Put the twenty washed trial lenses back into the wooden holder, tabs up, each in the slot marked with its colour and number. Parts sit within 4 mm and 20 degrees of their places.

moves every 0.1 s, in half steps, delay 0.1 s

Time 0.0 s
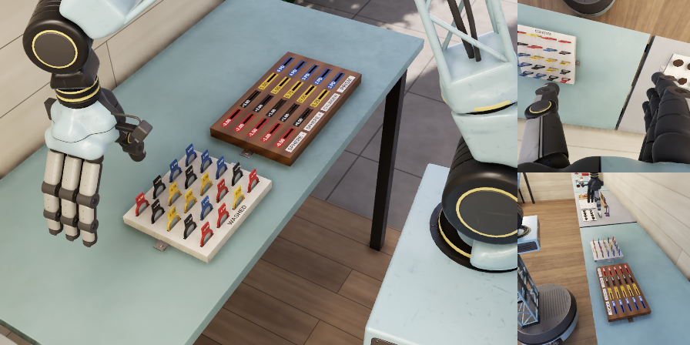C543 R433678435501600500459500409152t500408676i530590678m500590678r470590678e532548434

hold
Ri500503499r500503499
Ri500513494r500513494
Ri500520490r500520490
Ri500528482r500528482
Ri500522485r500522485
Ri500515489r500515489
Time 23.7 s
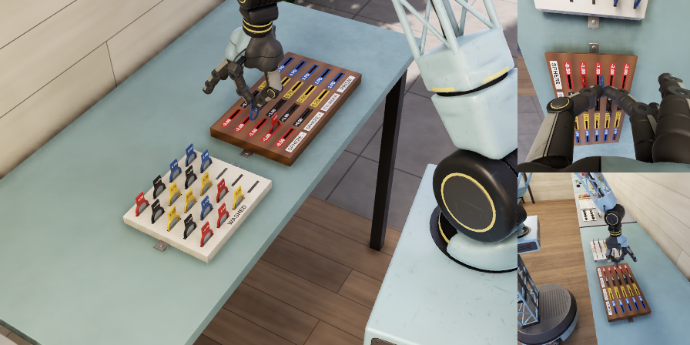C543 R489720547491600505416490553000t500487675i530600675m500509678r470600675e533563479

R543500592e517524546
R544500593
R545498591
R544500590
R544502590
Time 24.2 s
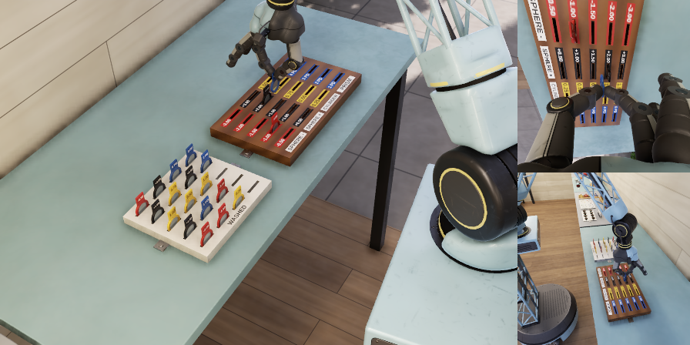C543 R501720573491600505416490553000t500487675i530600675m500509678r470600675e538570492

R544506590
R542508586
R538510578
R531512565
R523512548
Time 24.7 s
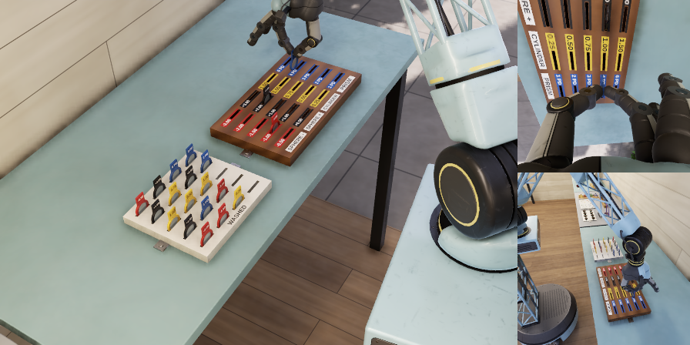C543 R513722596491600505416490553000t500487675i530600675m500509678r470600675e543580506

R514508531
R508506516
R504504508
R502504501
R500504500
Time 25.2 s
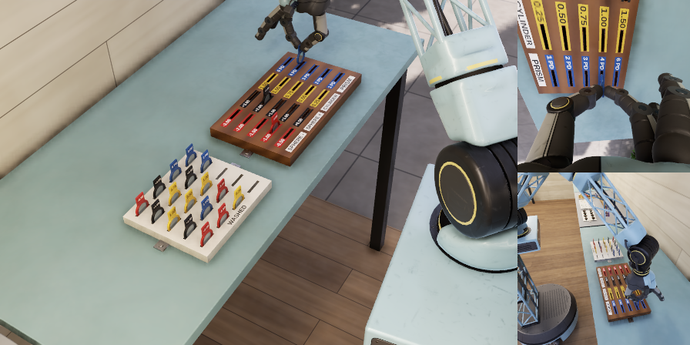C543 R516724604491599505416490553000t500487675i530600675m500509678r470600675e545585511

hold
hold
hold
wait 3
R500502500
R499506502
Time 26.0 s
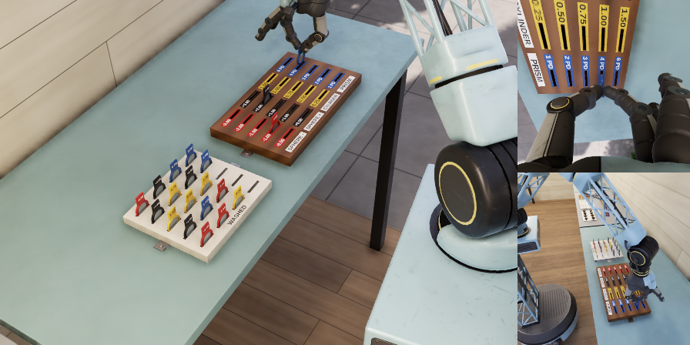C543 R516725604491599505416490553000t500487675i530600675m500509678r470600675e545585511

R499514502
R497518500
R500520500
R500518500
hold
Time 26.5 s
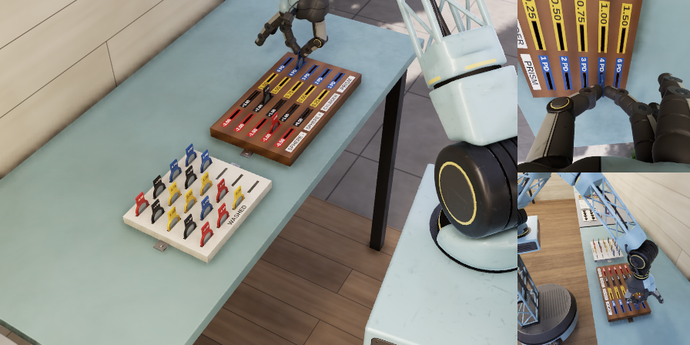C543 R516729605491599505416490553000t500487675i530600675m500509678r470600675e544587513

hold
hold
hold
R500502500t500507497m500489495
R500504500t500502499m500496499
Rt500499500m500501500
